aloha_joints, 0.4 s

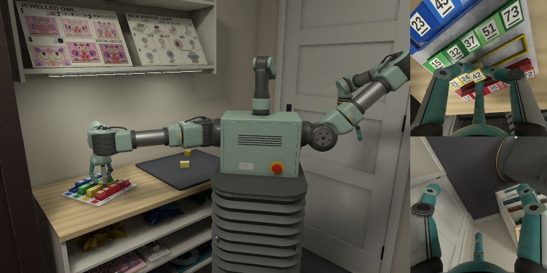R joints -8 133 10 121 -75 81 98, 347 -362 238, 0 0 -100, 0 100 0, 142, tips 0 -82 147, 71 41 147, -71 41 147. L joints 91 124 -95 93 -125 105 -81, 82 705 49, -2 0 -100, 95 -30 -2, 24, tips 0 17 144, 19 -8 146, -20 -9 146. Torso joints 289. Base. Camera -1050 -6 584, 95 19 -25, 20 -98 -1
[1.593, 2.157, -1.662, 1.621, -2.178, 1.837, -1.418, 0.17, 0.000, 0.017, 0.144, 0.019, -0.008, 0.146, -0.020, -0.009, 0.146, -0.147, 2.323, 0.172, 2.117, -1.315, 1.412, 1.708, 1.00, 0.000, -0.082, 0.147, 0.071, 0.041, 0.147, -0.071, 0.041, 0.147, 0.289, 0.000, 0.000, 0.000]

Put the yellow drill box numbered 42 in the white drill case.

[1.611, 2.159, -1.697, 1.618, -2.175, 1.808, -1.407, 0.06, 0.000, 0.015, 0.143, 0.008, -0.007, 0.141, -0.008, -0.007, 0.141, -0.147, 2.323, 0.172, 2.117, -1.315, 1.412, 1.708, 1.00, 0.000, -0.082, 0.147, 0.071, 0.041, 0.147, -0.071, 0.041, 0.147, 0.289, 0.000, 0.000, 0.000]
